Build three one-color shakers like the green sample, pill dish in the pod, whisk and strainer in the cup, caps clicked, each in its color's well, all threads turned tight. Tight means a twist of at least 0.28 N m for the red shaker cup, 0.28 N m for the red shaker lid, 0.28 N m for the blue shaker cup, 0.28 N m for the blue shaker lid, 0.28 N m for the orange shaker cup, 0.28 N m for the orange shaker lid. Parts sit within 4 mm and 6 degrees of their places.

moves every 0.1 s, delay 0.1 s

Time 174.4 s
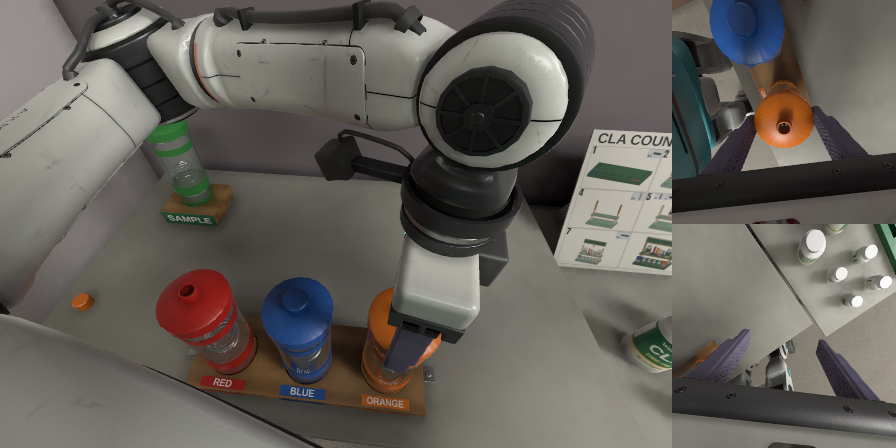C547 R599557276500600500564500423100e631517214 L519577287500600500531500595090e456521325 E521548

hold
hold
hold
hold
L500502500500489500500
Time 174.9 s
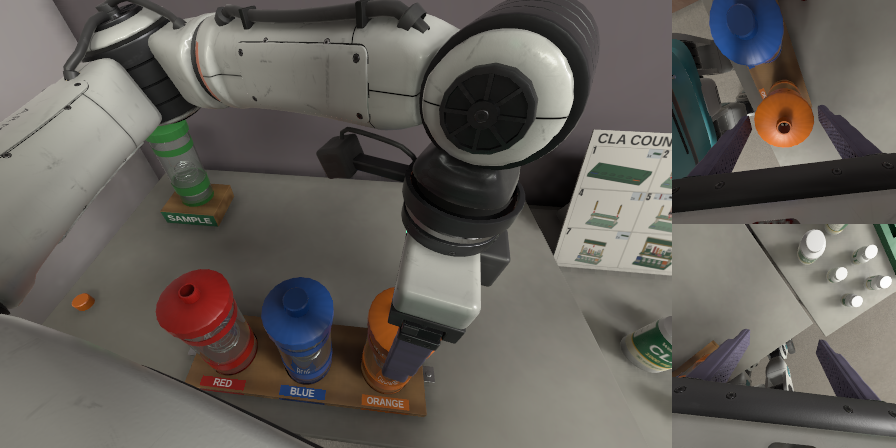C547 R599557276500600501564501423100e631517214 L520577287500600500531500595100e456521325 E521548

L500504500500476500500
L500506499500463500500e498496500
L500509499500453500500e499494499
L500512499500448500500e497495500
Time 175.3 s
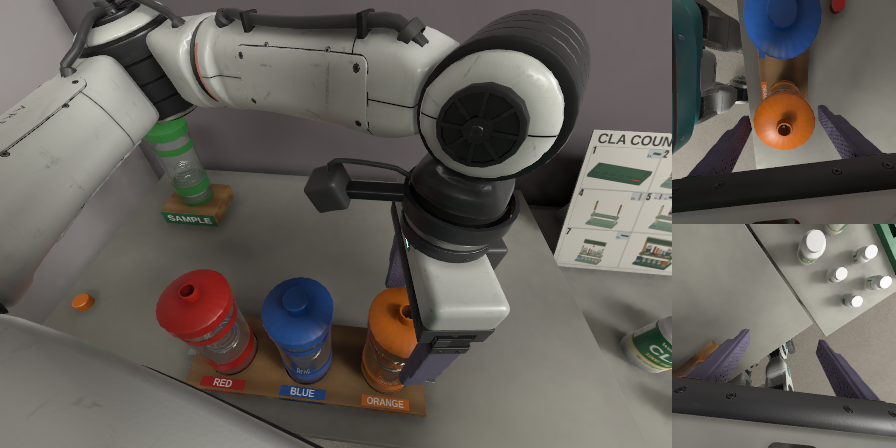C547 R599557276500600500564500423100e631517214 L520579287500600500489500599100e456520325 E521548

L500513500500447500500
L500515500500447500500
L501516499500447500500
L501517499500447500500
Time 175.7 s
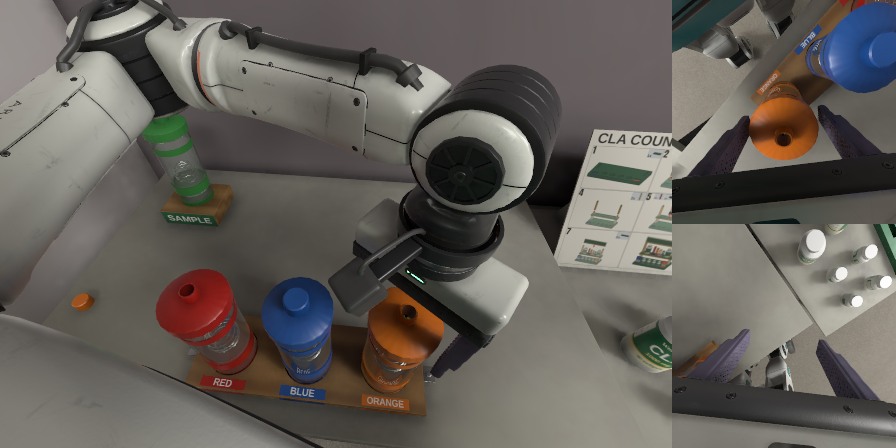C547 R599557276500600500564500423100e631517214 L520585287500600500421500561100e455519325 E521548

L501517500500448500500e501500500
L500517500500448500500
L501516500501447499500
L501515500500447500500
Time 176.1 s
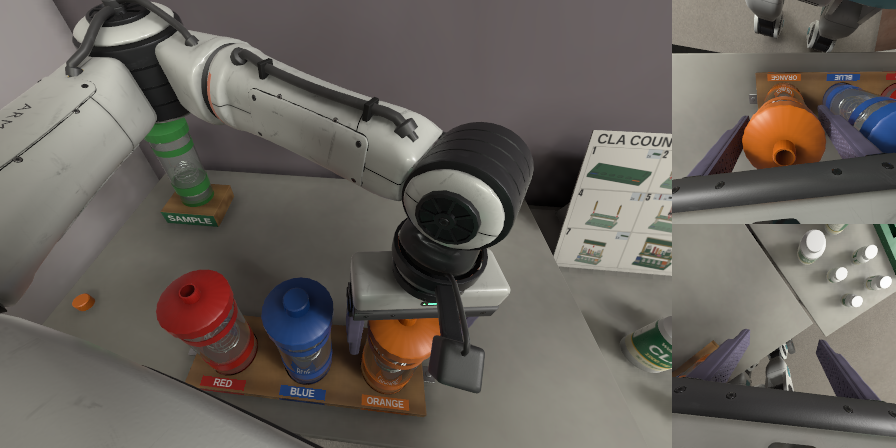C547 R599557276500600501564501423100e631517214 L520594286500600500403500476100e456521325 E521548

L500514500500447500500e501501500
L500512500500447500500e501500500
L501510500500448500500e502502500
L501507501500448500500e501500500
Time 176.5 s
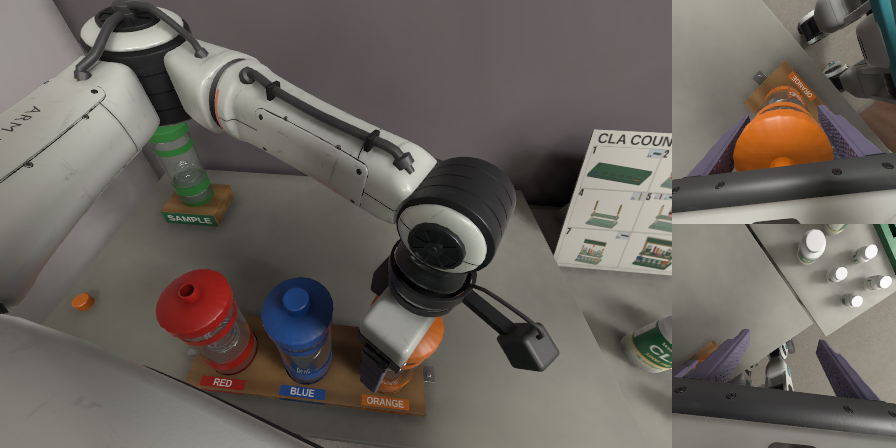C547 R599557276500600501564501423100e631517214 L520599286500600500450500413100e457522325 E521548

L500505501500448500500e500499500
L500506501500455500500
L500508500500465499470
L500511500500480499500
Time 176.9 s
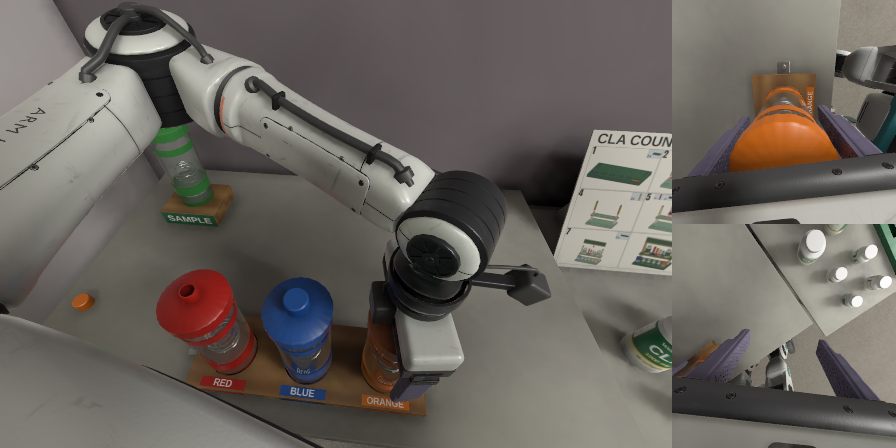C547 R599557276500600501564501423100e631517214 L520601287500600501509501400100e457522325 E521548

L499515500500493500500
hold
L498516500
hold
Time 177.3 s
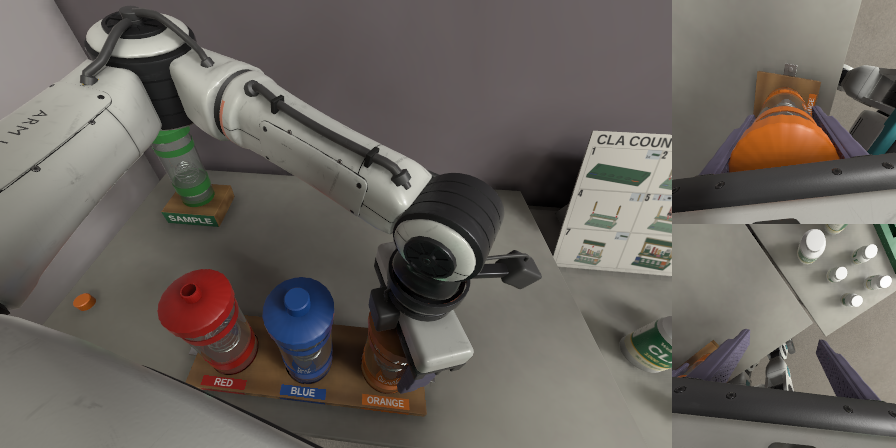C547 R599557276500600501564501423100e632517214 L521602287501600501521500402083e457522326 E521548

hold
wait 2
L498516499500512501500
L498517499500527501500
L498517499500542501500e503508500
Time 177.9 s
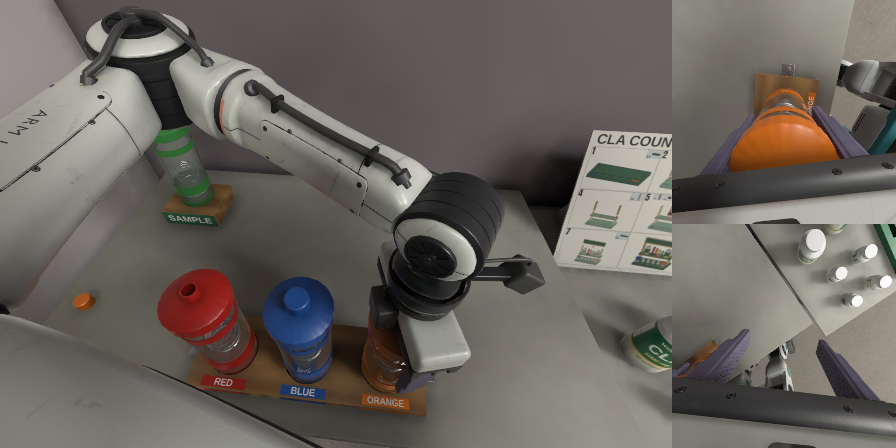C547 R599557276500600501564501423100e632517214 L521601287501600501509500400083e457522326 E521548

L498517499500553502500e504506500
L497517500501558501500e502506500
L497517500501559501500
L497517501501559501500
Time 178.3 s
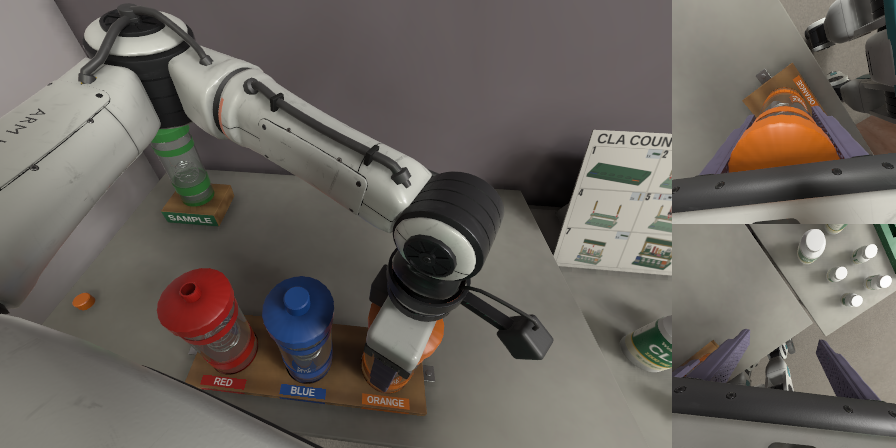C547 R599557276500600501564501423100e631517214 L521601287501600500429500430083e457522326 E521548

L498517501501559501500
L498517501501560501500e504508500
L498517501501560500500e502506500
L498517502501559500500e500508501
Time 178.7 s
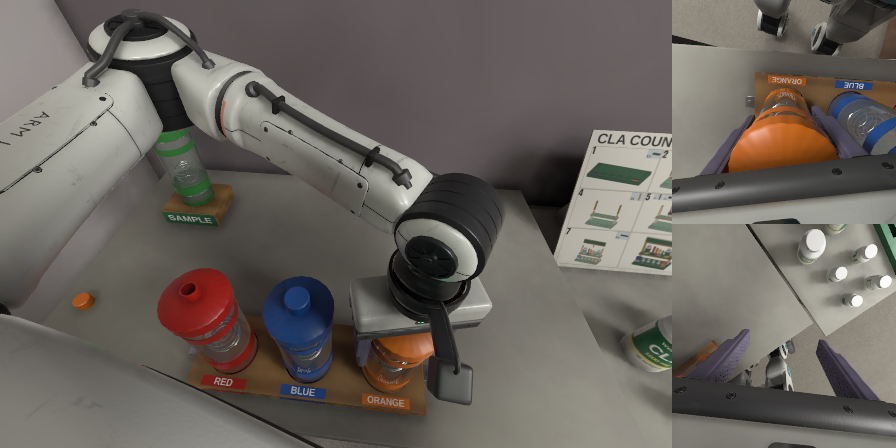C547 R599557277500600501564501423100e632517214 L520602287500600500400500499083e457523326 E521548

L499517502501560500500e500507501
L499517501500561501500
L498517501500561501500
L498517500500561501500
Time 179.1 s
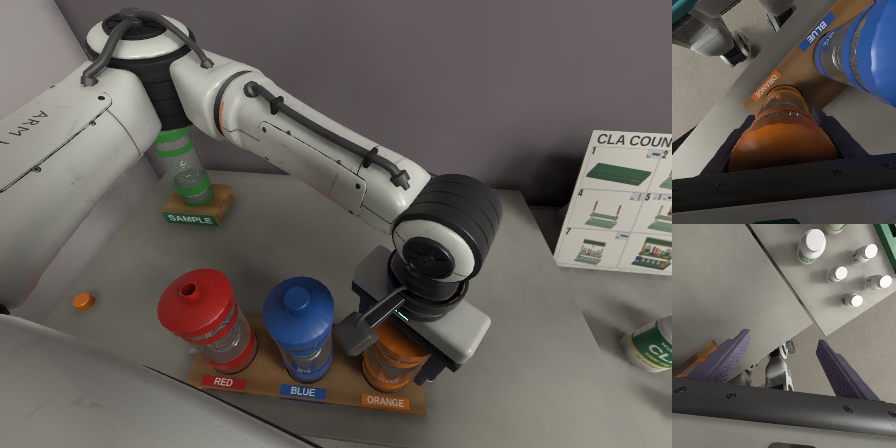C547 R599557276500600501564501423100e632517214 L520602287501600500443500582083e456523326 E521548

L498517500501560501500
L499517501501553501500e501506501
L498517500500542501500
L498517501501526501500
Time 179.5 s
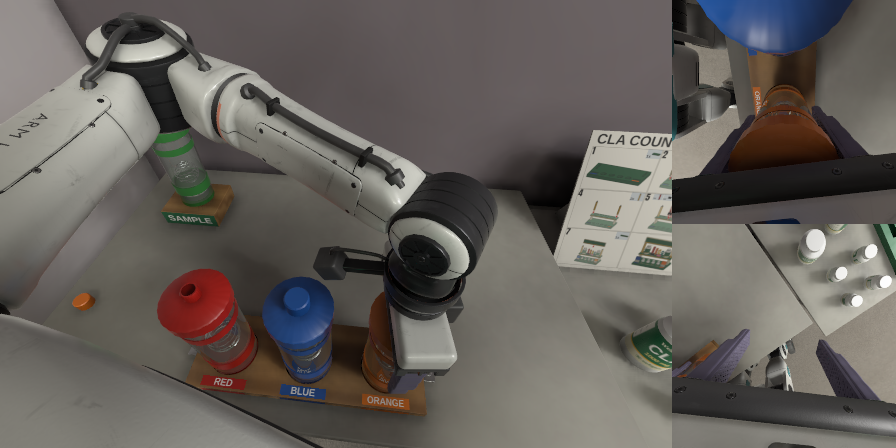C547 R599557276500600501564501423100e632517214 L520602287502600500507500600083e456524326 E521548

L498517501
hold
hold
L498516501501503502517
L498515501
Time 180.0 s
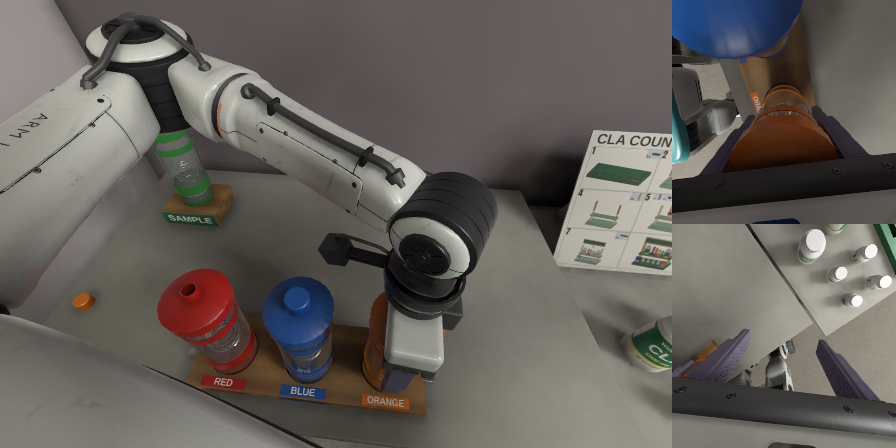C547 R599557276500600501564501423100e631517214 L520602287501600499520500598083e456524326 E521548

L498511501501503501500
L498506501
L498501500
L498494499
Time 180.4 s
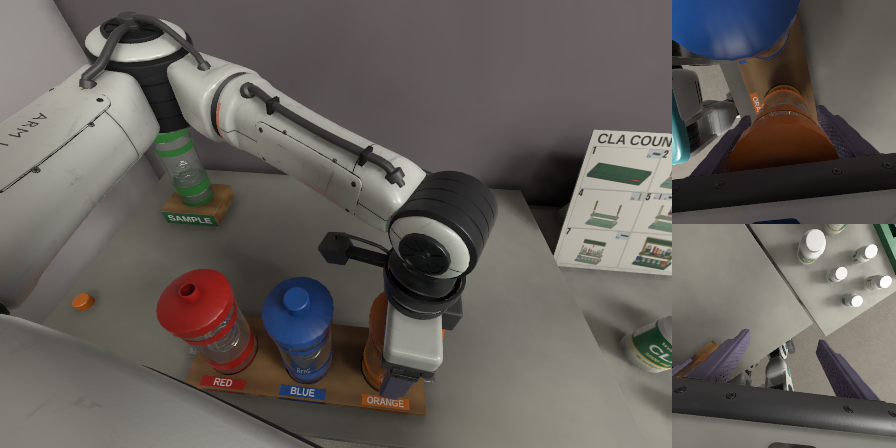C547 R599557276500600500564500423100e631517214 L520601287501600500521500598100e456523326 E521548

L499486500
L500478500
L500464500
L500450500e496472495
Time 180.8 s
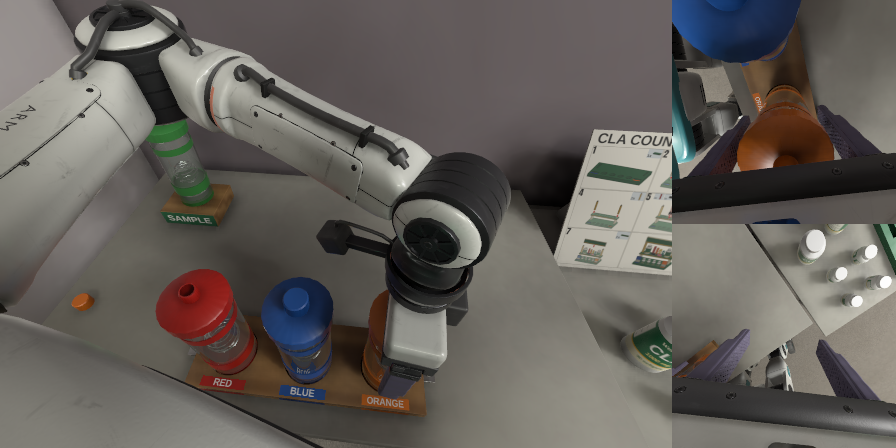C547 R599557276500600501564501423100e631517214 L520594287500600500522500598100e455518325 E521548

L500444500e496468493
L500444500500498501500e498471492
L499455502500490502500e499475492
L497468505500480503460e499479492
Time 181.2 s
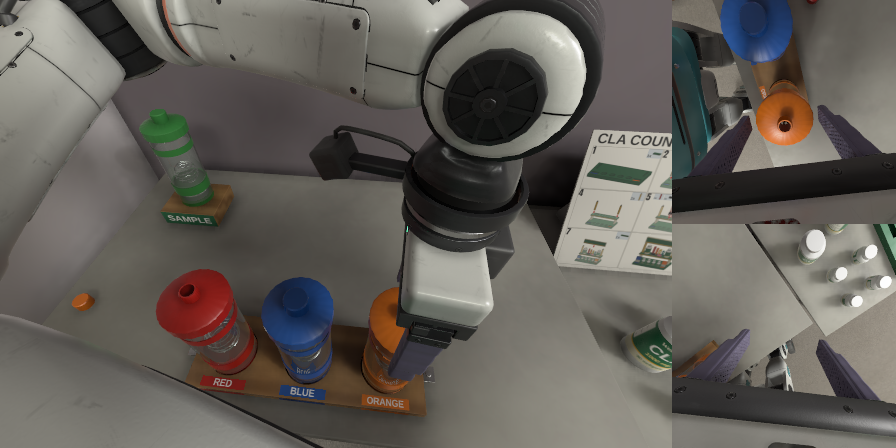C547 R599557276500600501564500423100e631517214 L520570287500600500519500598100e453505322 E521548

L494482512500467505460e496484494
L491493519499456506460e492490497
L490501522498452507460e490495499
L491505520497452507474e490497500
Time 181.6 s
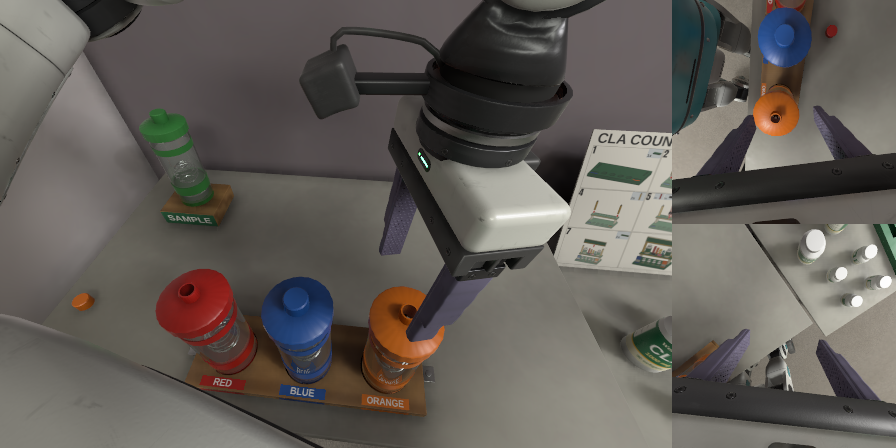C547 R599557276500600501564501423100e631517214 L517563292494600498474500597076e451501320 E521548

L492507518496452506500e486501502
L493509517495452504500e482503503
L493511517494452503500e478505503
L493511518494452503500e475505502
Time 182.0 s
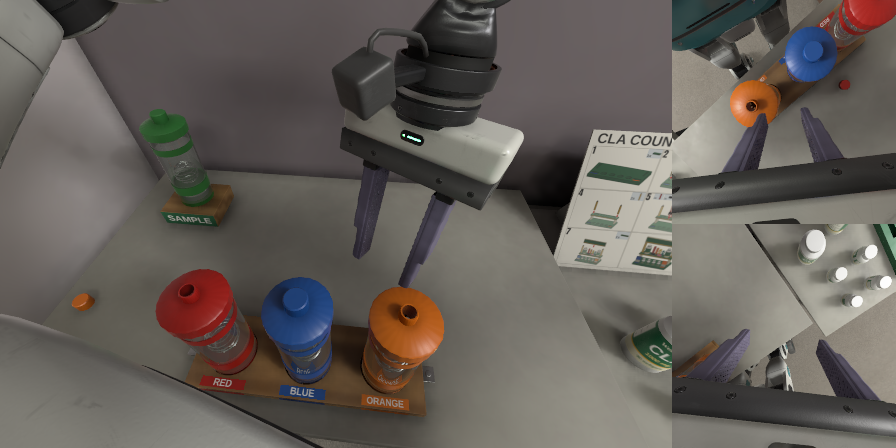C547 R599557276500600501564501423100e631517214 L513566300491598485416500554050e445501321 E521548

L493511517494457502500
L492511517495464500500
L485515519497477500500
L476519523499490500500e473512500
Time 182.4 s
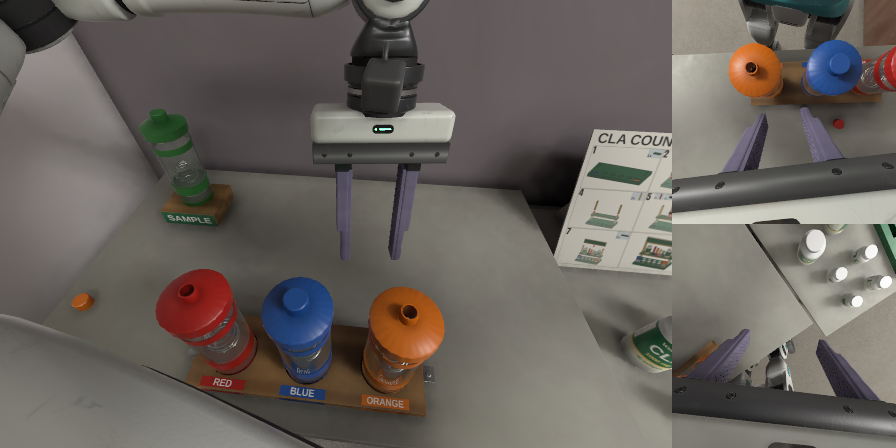C547 R599557276500600501564501423100e631517214 L509571309504596473401500488050e430506322 E521548

L465524524e467512497
L455528521e459516494
L448531515e454519490
L447533510e456520487
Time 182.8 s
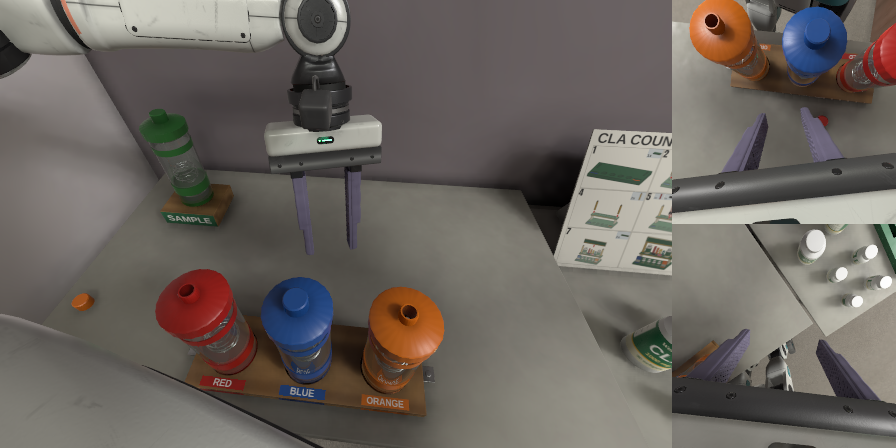C547 R599557276500600501564501423100e631517214 L495581317505596473401500483050e418510320 E521548

L455540506e465521488
L467547504e475521491
L482550503e490521498
L494547502e500518503
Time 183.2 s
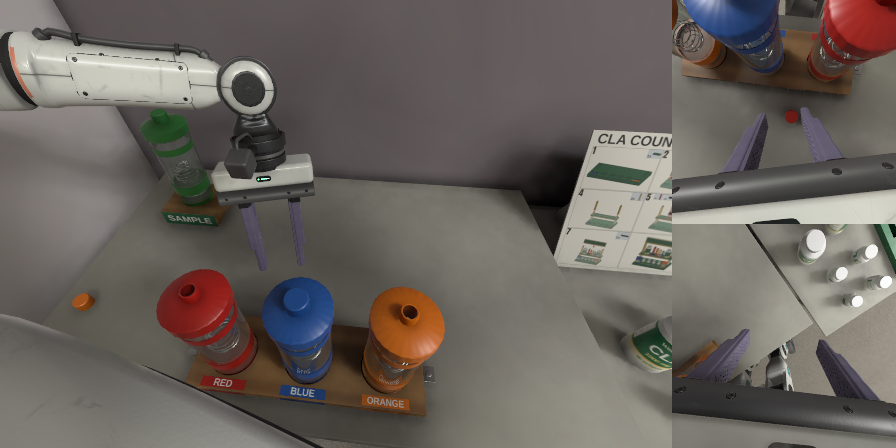C547 R599557276500600501564501423100e631517214 L476598320505596473401501483050e402520315 E521548

L500535500e504511504
L501521500
L500510500
L500503500
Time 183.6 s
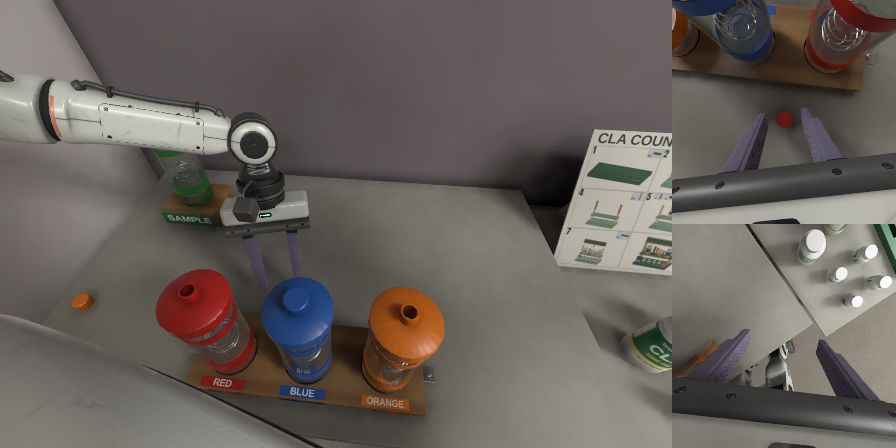C547 R599557276500600500564500423100e631517214 L474614320505596473401500484050e403525317 E521548

hold
hold
L501507500
L501514499
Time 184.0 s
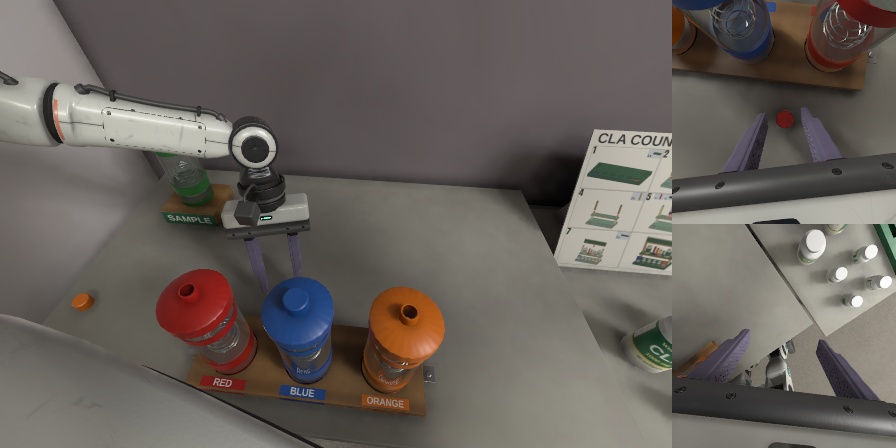C547 R599557276500600501564501423100e631517214 L474615321505596473401500484050e403526317 E521548

L500516499
L500513500500499500465
L500508500
L500503500
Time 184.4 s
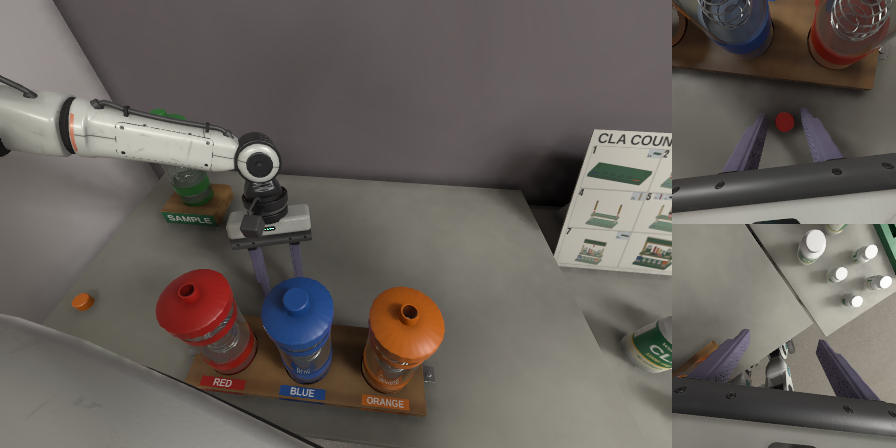C547 R599557276500600501564500423100e631517214 L475621320505596473401500483050e405529317 E521548

hold
hold
hold
hold
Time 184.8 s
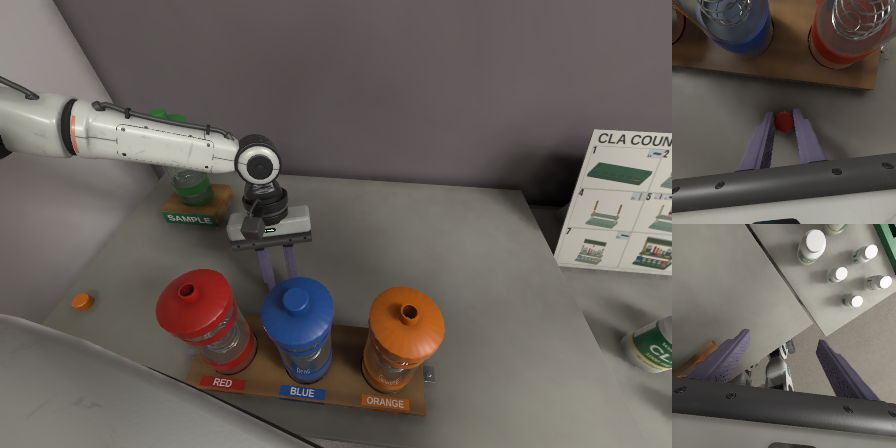C547 R599557276500600500564500423100e631517214 L475621320505596473401500483028e405529318 E521548

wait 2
L500491500
L500479500
L500461500e493484495
L500446500e494477494
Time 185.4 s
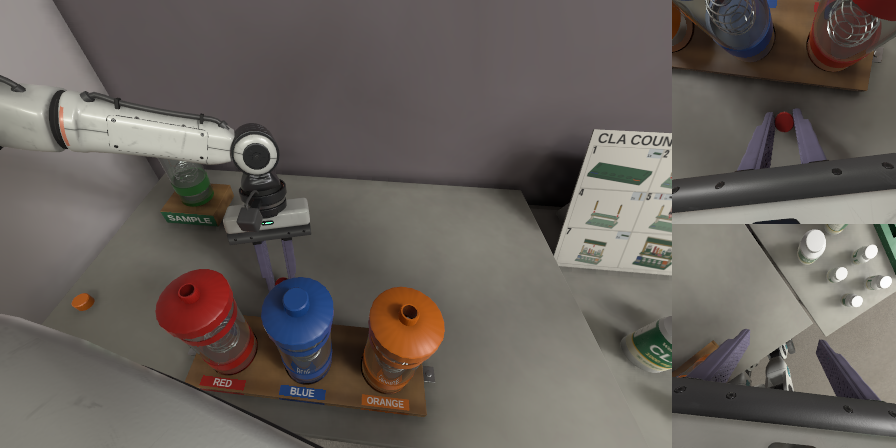C547 R599557276500600500564500423100e631517214 L475615320505596473402500483028e404527317 E521548

L500438500e494475493
L499436498e496477493
L496437494e495480492
L493439487e491481489
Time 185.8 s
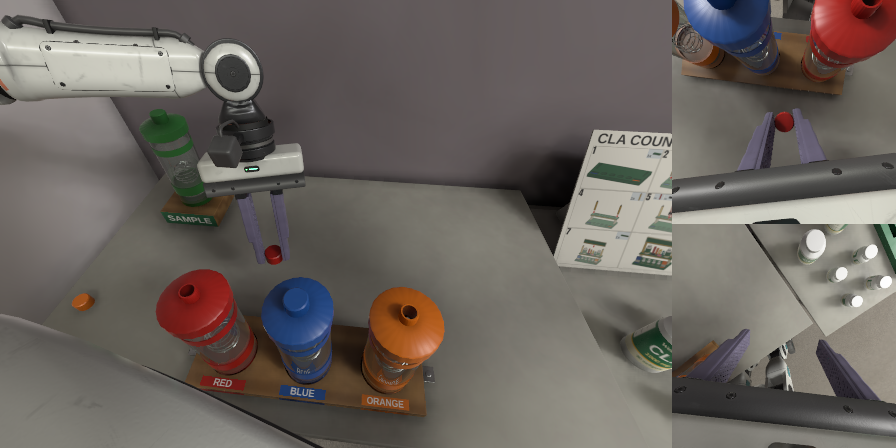C547 R599557276500600500564500423100e631517214 L474588320505596474402501483028e400517313 E521548

L485446474e484485484
L477455463e477491479
L473463456e474496476
L472470454
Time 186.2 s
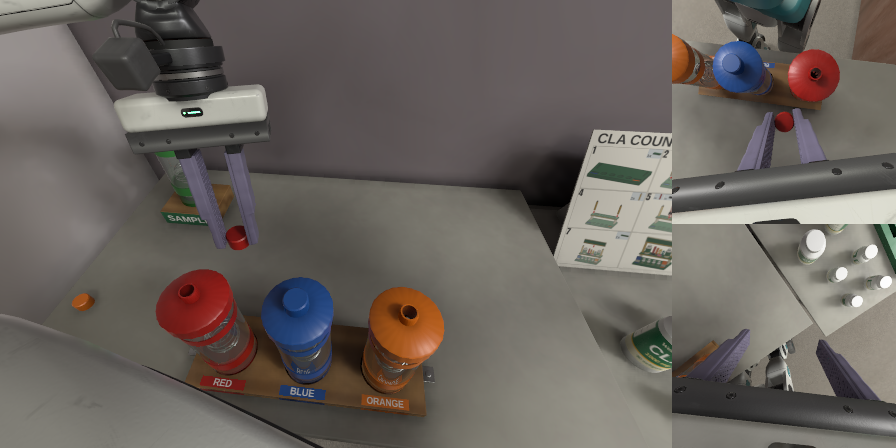C547 R599557276500600500564501423100e631517214 L467566307505596474402501483028e393511306 E521548

L476486460
L482503469
L490513483
L496516494
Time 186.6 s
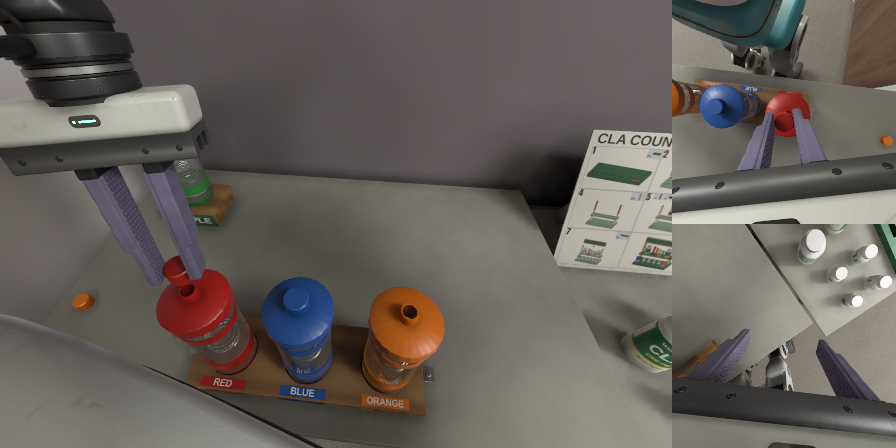C547 R599557276500600500564501423100e631517214 L458562292505596474401501483028e383514297 E521548

L499511499
hold
hold
hold
L501501501
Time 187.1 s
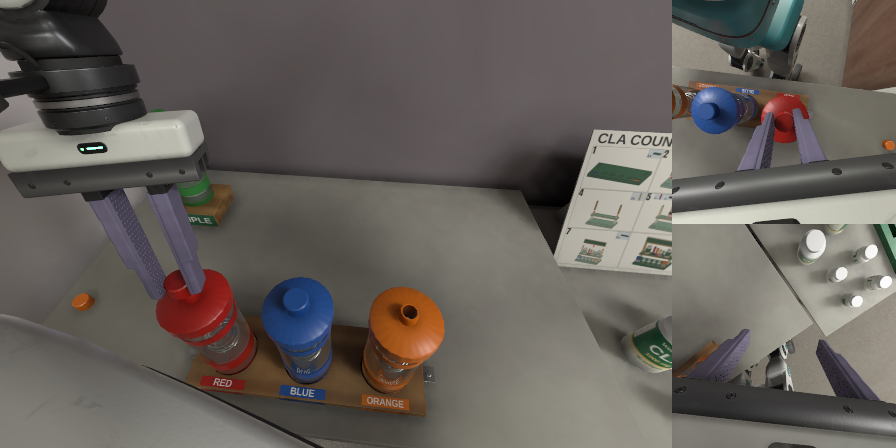C547 R599557276500600501564501423100e631517214 L457565291505596473401500483028e382516296 E521548

hold
L500503500
L500504500
L500507500
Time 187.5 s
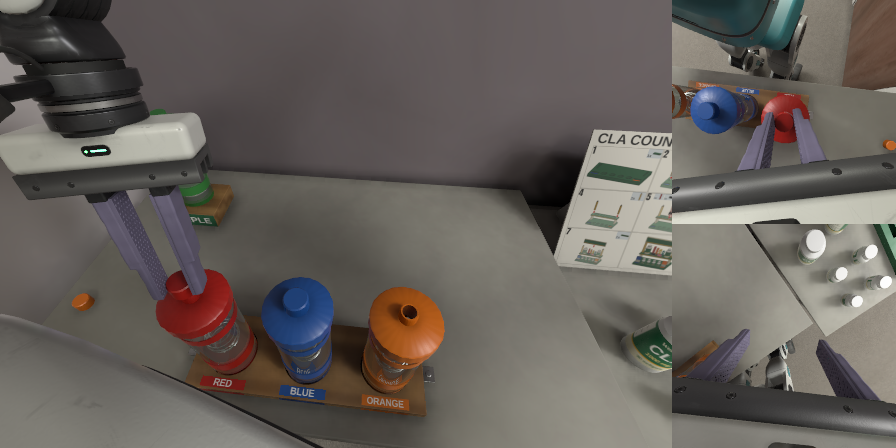C547 R599557276500600501564501423100e631517214 L457566291505596473401500483028e382516296 E521548

L500509501
L500510500
L500510500
L500509500
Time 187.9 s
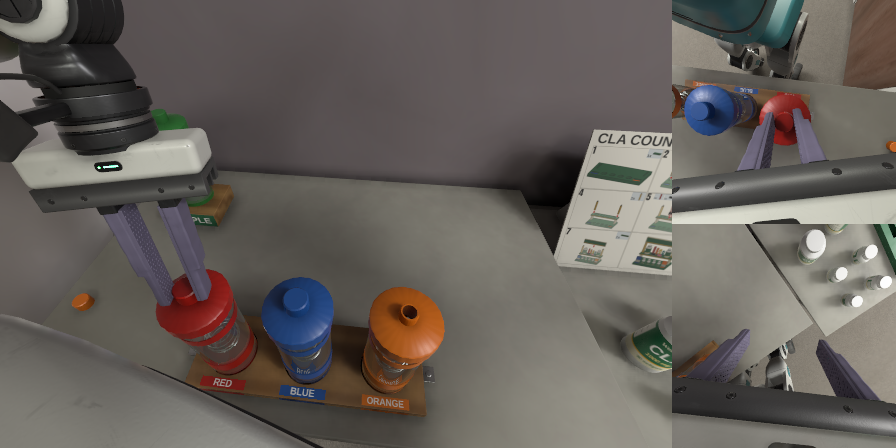C547 R599557276500600501564501423100e631517214 L458570292505596473401500483028e382518296 E521548

L500510500
L499511500
hold
hold
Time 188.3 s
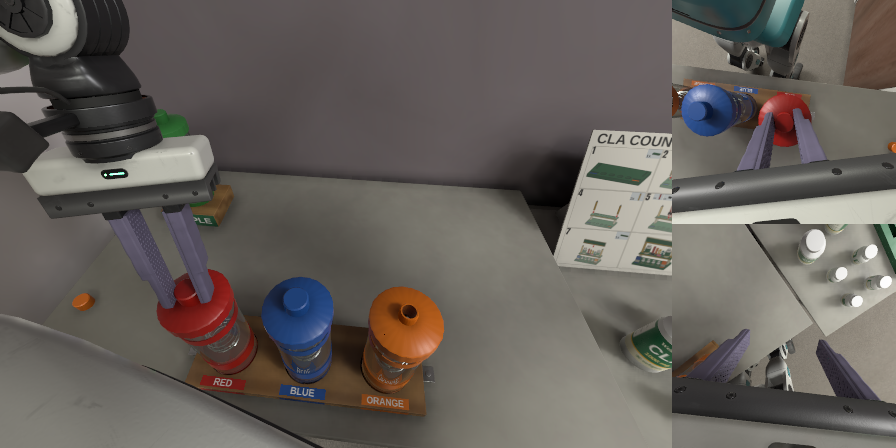C547 R599557276500600501564501423100e631517214 L457572292505596473402500482028e381519296 E521548

hold
L500502500
L500497500500501500518
L500496500
L500496500
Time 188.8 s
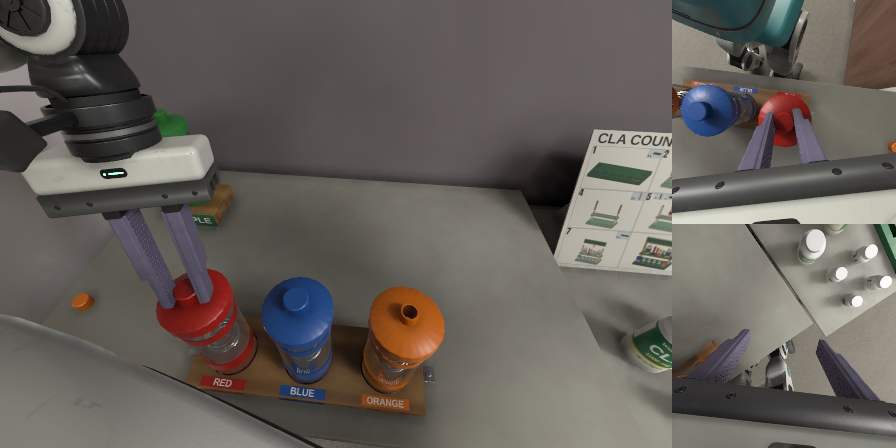C547 R599557276500600500564500423100e631517214 L458571292505596473401500483028e381518296 E521548

hold
L500498500
L500497500
L500495500
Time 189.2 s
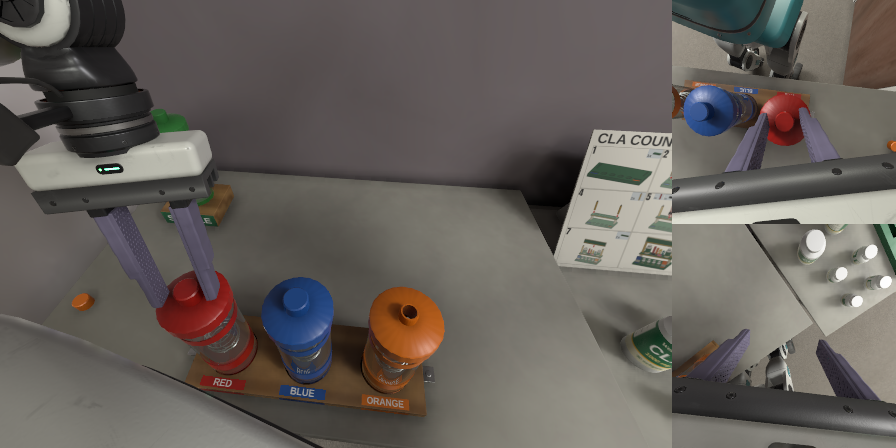C547 R599557276500600501564501423100e631517214 L457570292505596473401500483046e381518296 E521548

L500488500501499500500e500493498
L498482501501495500504
L487485505502480501500
L476493510503465502500
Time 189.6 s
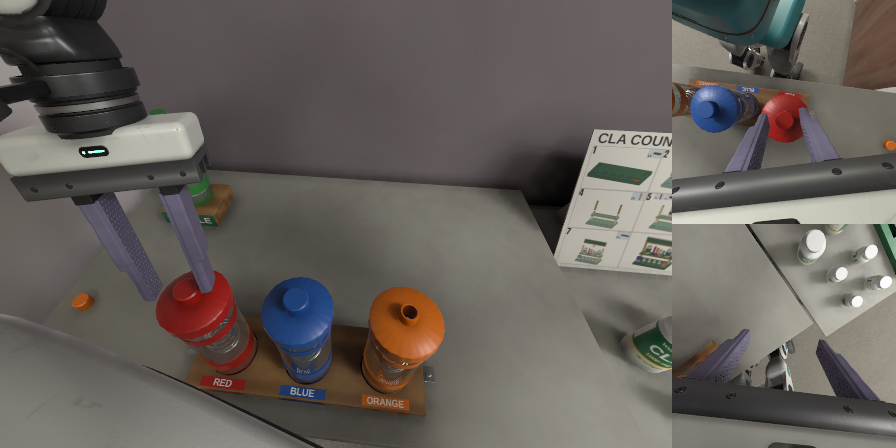C547 R599557276500600500564501423100e631517214 L457565292506596474402500480046e381516295 E521548

L469502511504455503500
L468509512505451504500
L469512512504449505500
L470513512503448506500
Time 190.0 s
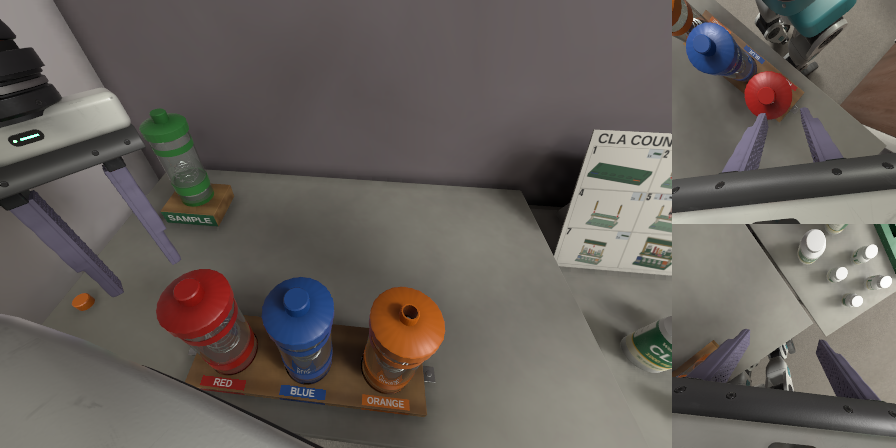C547 R599557276500600501564501423100e631517214 L445565296515598487433500426050e371529280 E521548

L470514511502448507500e493523475
L470515510501449507500e496520479
L469515510499449506500e496511477
L468516509498449506500e495498474
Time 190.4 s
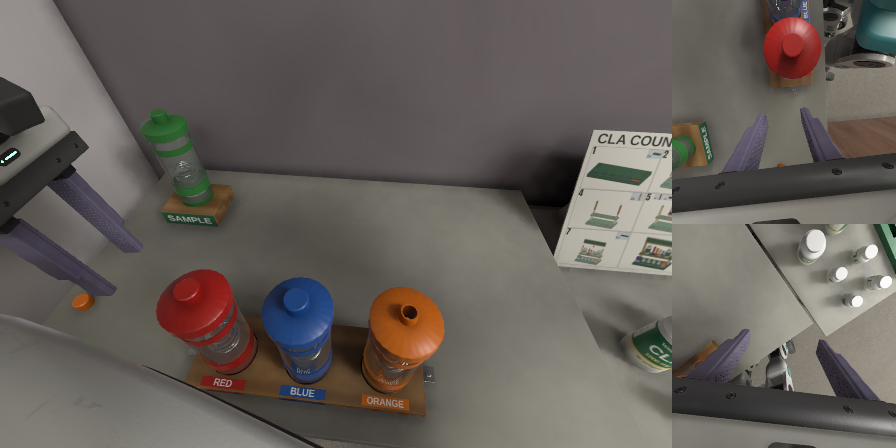C547 R599557276500600501564501423100e631517214 L432571301511599501505501400050e367541268 E521548

L466517509497450506500e495489473
L464518510497453505500e496483472
L459521511498468503500e497480466
L455525512499484502500e498484465
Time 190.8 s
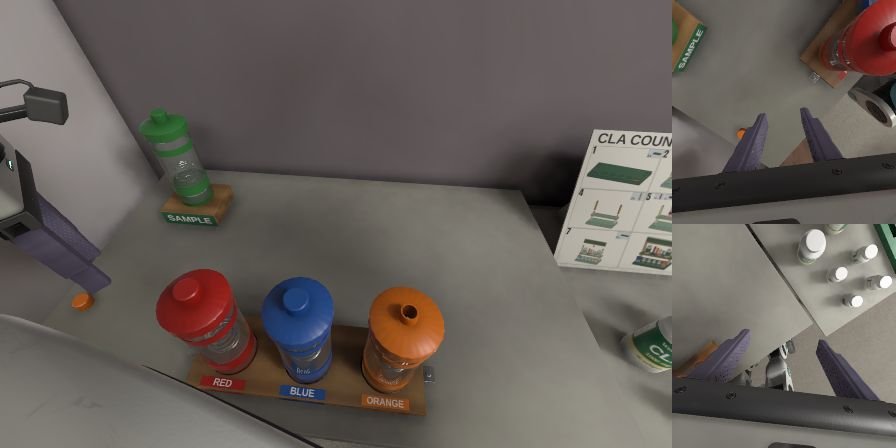C547 R599557276500600501564501423100e631517214 L417579305502600501572499431050e365537255 E521548

L450529514500494501500e501493472
L447533515e502499477
L447537515e502500485
L451541514e501499492
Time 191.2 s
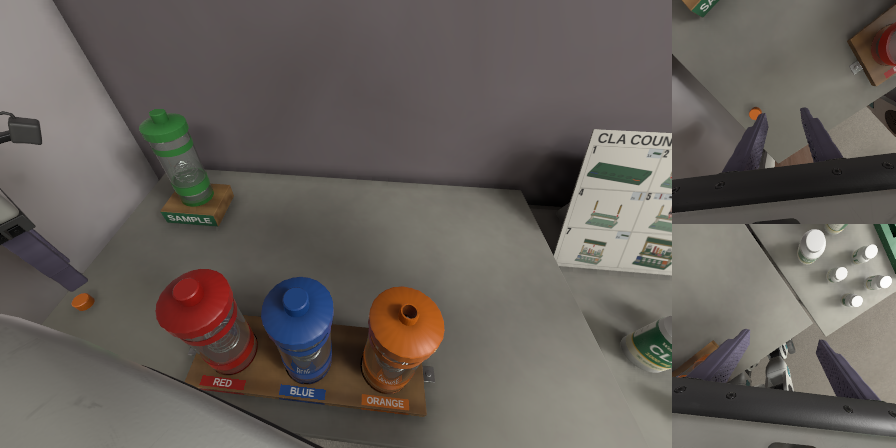C547 R599557276500600501564501423100e631517214 L395591311501600500582499443050e365533243 E521548

Re500501501 L465544510e500501498
L481543506e500501501
L493534503501501501500e500501504
L499523501
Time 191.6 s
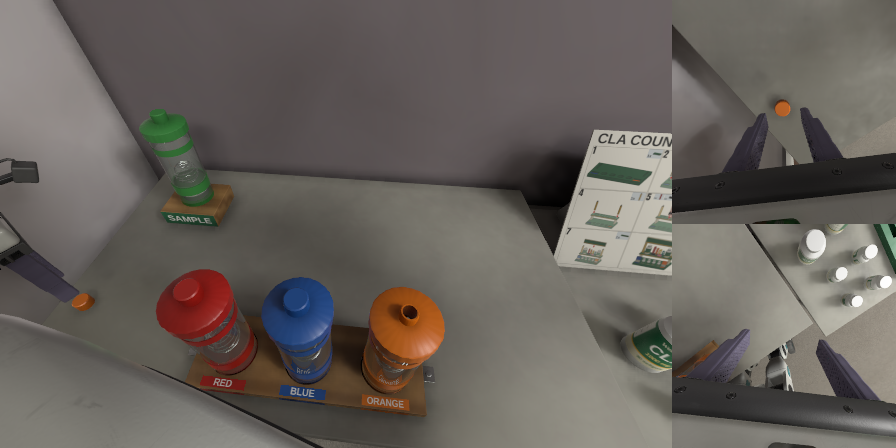C547 R599557276500600500564500423100e631517214 L379611315500600500582499442050e365533242 E521548

L501511501
hold
hold
L501500500
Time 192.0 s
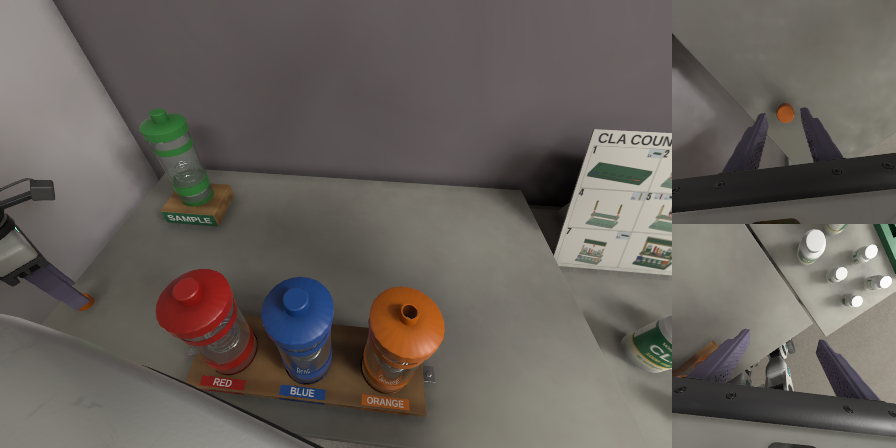C547 R599557276500600500564501423100e631517214 L379615315500600500581500442050e365533243 E521548

L501501500
L501507500
L501514499
L501515499
L500512500
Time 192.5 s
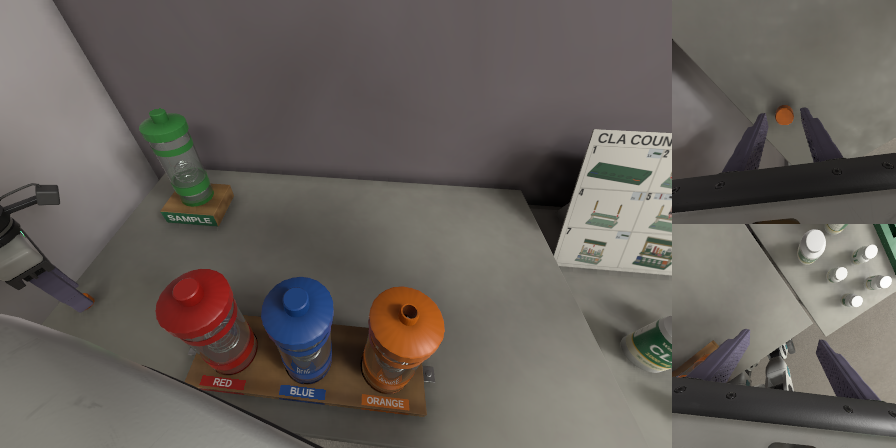C547 R599557276500600500564500423100e631517214 L379619315500600500581500442050e365533244 E521548

L500507500
hold
hold
L500500500500500500466
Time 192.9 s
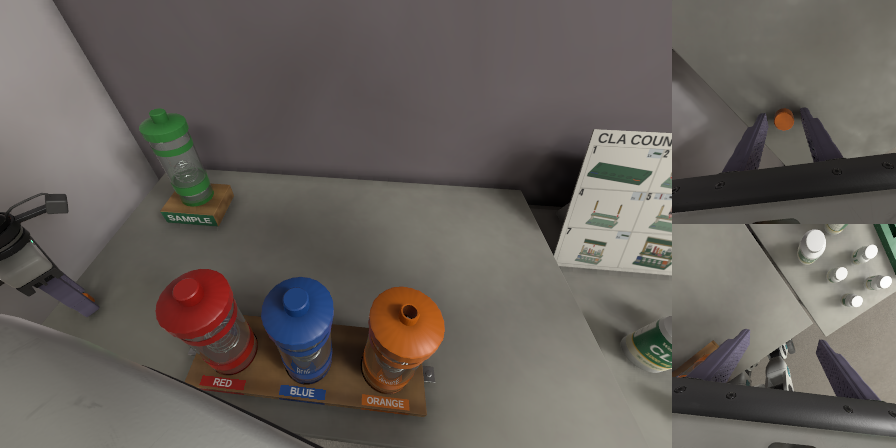C547 R599557276500600500564501423100e631517214 L380622315500600500581500442050e365533244 E521548

hold
L500501500
hold
hold
hold
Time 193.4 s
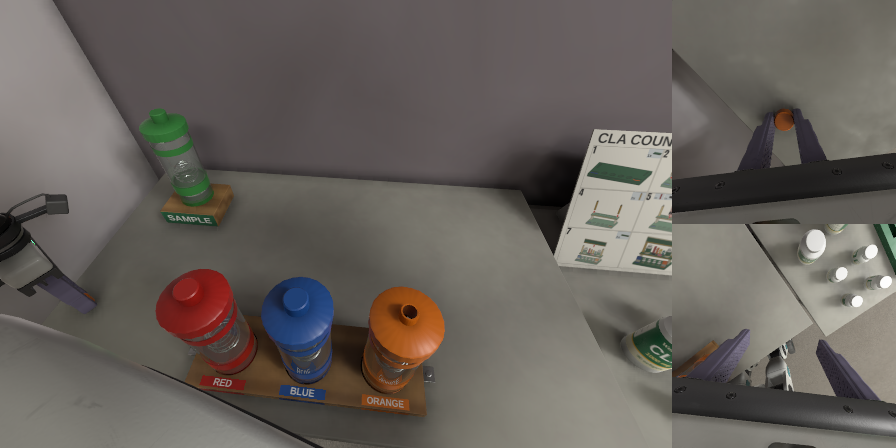C547 R599557276500600500564500423100e631517214 L380622315500600500581500442028e365533244 E521548

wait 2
L502491501
L507481502
L523472506e500503506
L539468511
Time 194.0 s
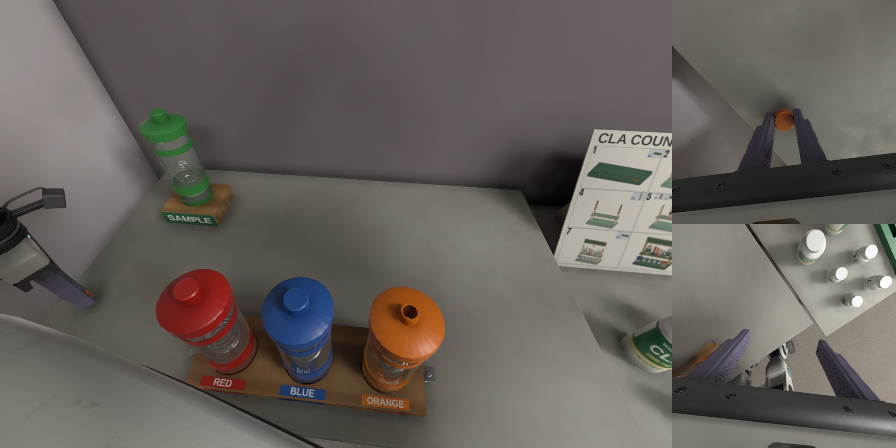C547 R599557276500600500564500423100e631517214 L381618315500600500581500442028e365532244 E521548

L550468515
L556471516
L558474517
L559476516
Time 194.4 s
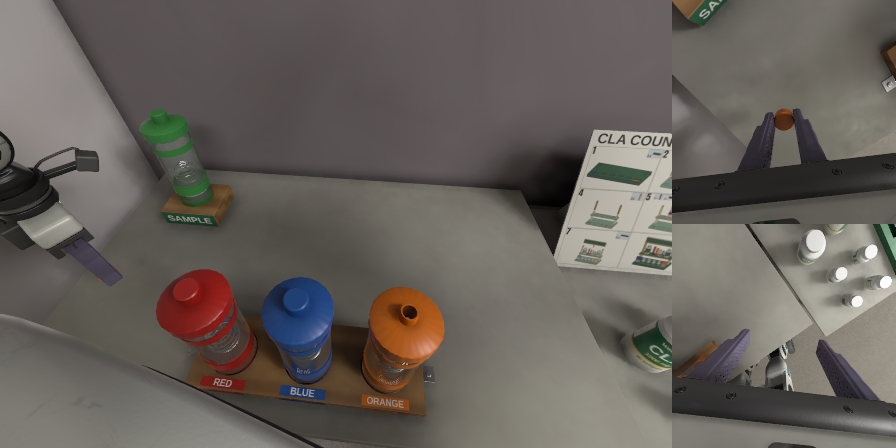C547 R599557276500600500564500423100e631517214 L401605321499600500581501442028e365533256 E521548

L560477515
L560478514
L560478510
L561477505
